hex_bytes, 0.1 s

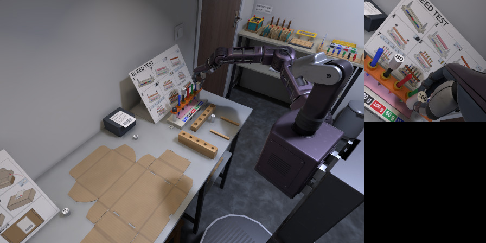R 104 648 986, 0 100 0, -83 0 56, 15, tips 14 25 105, 20 53 106, 5 53 105, -8 36 47, -18 35 43. Base. Camera 843, 2 69 73, 100 -3 0

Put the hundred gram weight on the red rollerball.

87088676E800800800FFF800800800800800800800800800800800800800800800800800800
